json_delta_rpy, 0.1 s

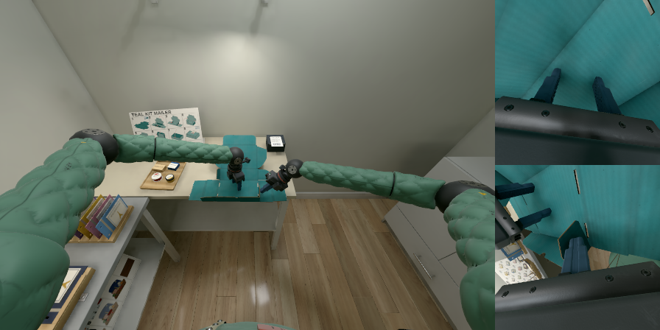R 706 -79 852, 0 67 -75, -1 -74 -67, 0. L 776 60 815, 0 0 -100, -87 -50 0, 54. Base. Head 0 42. Camera 147 -2 1543, 74 0 -68, 0 -100 0

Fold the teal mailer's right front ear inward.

{"right": {"position": {"x": -3.2, "y": 11.8, "z": -1.3}}}
